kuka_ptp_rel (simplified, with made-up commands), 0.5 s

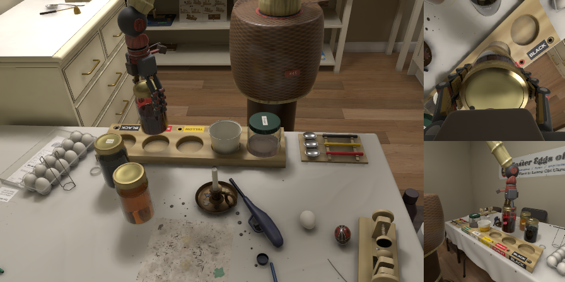R joints 63 31 34 78 0 38 -5, 309 -552 210, -1 2 -100, -85 -53 0, 92. Torso joints 358. Camera 1325 -535 837, -77 14 -63, 22 97 -6

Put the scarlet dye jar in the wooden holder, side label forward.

PTP_REL {A1 0.87, A2 4.31, A3 1.04, A4 -2.34, A5 0.20, A6 -3.23, A7 -0.91}
GRIP(79.5)
